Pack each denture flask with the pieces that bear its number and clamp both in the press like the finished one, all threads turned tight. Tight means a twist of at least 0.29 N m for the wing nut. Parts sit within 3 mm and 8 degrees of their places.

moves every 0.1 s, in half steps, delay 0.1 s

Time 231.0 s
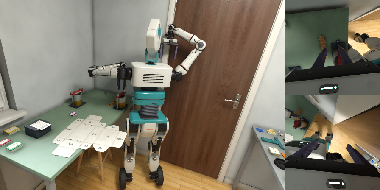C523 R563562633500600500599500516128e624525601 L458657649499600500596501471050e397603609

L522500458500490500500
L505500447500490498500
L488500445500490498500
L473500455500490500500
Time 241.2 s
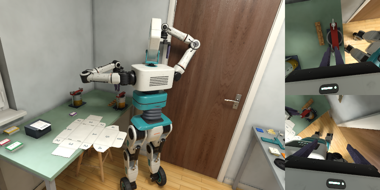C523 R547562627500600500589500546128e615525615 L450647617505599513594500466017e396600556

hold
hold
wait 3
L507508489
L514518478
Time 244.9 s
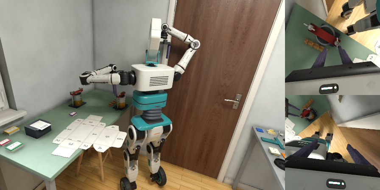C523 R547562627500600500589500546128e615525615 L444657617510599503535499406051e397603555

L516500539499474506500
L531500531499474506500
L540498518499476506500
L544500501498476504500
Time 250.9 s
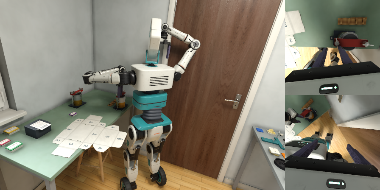C523 R548562627500600500589500546128e615526615 L458657603500600501511499599051e398603560

L469500473498476498500
L458500486498474500500
L452500499498476500500
L451500497500484502500
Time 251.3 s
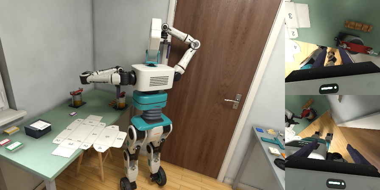C523 R548562627500600500589500546128e615526615 L453657600501600500496500600050e396602550

L455500497500492502500
L468500517
L476500545
L498500557
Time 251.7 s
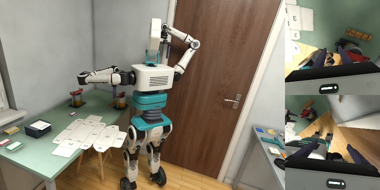C523 R548562627500600500589500546128e615526615 L444657604501600500491500600050e395601547

L522500556
L542500538
L548500519
L531500507
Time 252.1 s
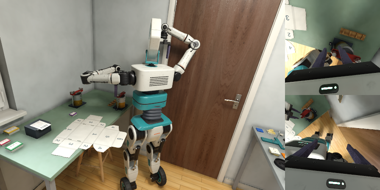C523 R548562627500600500589500546128e615526615 L452658612500600499491501600050e398604561

hold
L502500500
hold
L500500500
hold
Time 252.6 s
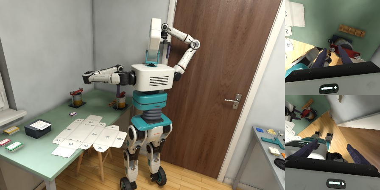C523 R548562627500600500589500546128e615526615 L453658612500600500491500600050e399604562

hold
hold
L500500500500500500460
hold
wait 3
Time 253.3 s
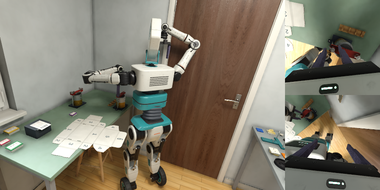C523 R548562627500600500589500546128e615526615 L453658612500600500491500600021e399604562

hold
hold
hold
L500500500500518500500
L500500500500550500500
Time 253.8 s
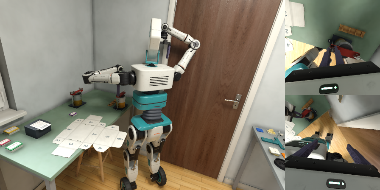C523 R548562627500600500589500546128e615526615 L453658612500600500492500600018e399604562

L500500500500574500500
L500500500500580500500e500490502
L500500500500574500500
L500500500500564500500
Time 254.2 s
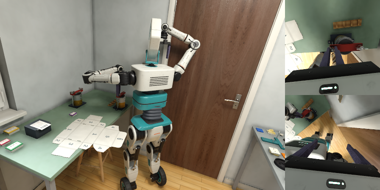C523 R547562627500600500589500546128e615525615 L453658612500600500541500591018e398603562

L500500500500552500500
L500500500500542500500
L500500500500528500500
L500500500500516500500
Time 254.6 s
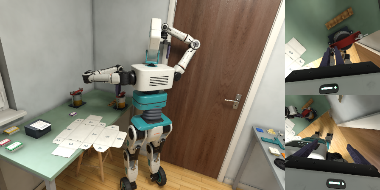C523 R548562627500600500589500546128e615525615 L453658612500600500569500572018e398603562

hold
hold
L500500500500532500504
L500500500500554500500
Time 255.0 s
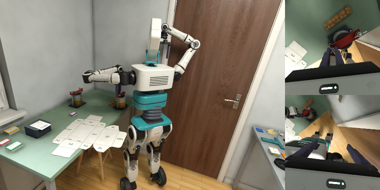C523 R548562627500600500589500546128e615525615 L453658612500600500576500565018e398603562

L500500500500542500500
hold
hold
hold
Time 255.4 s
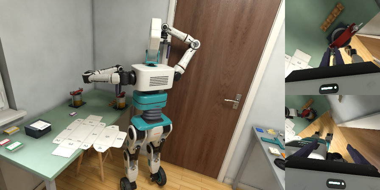C523 R548562627500600500589500546128e615525615 L453658612500600501585500553018e398603562

hold
L500500500498534500500
L500500500498556500500
L500500500500542500500
hold
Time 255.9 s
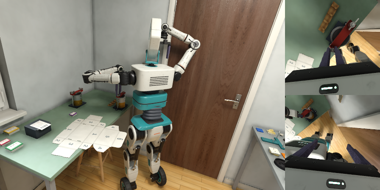C523 R548562627500600500589500546128e615525615 L453658612500600500594500533019e398603562

hold
L500500500500508500519
hold
hold
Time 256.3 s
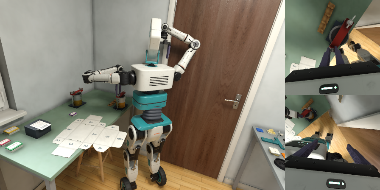C523 R548562627500600500589500546128e615525615 L453658612500600501595500530031e398603562

hold
hold
hold
L500496500
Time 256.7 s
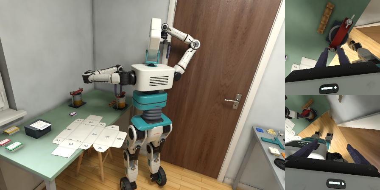C523 R548562627500600500589500546128e615525615 L453658612500600500596500528038e398603562

L500476500500504500500
L500452502500512500500
L505446512500534500500e504466522
L511452525498552500500e507452533
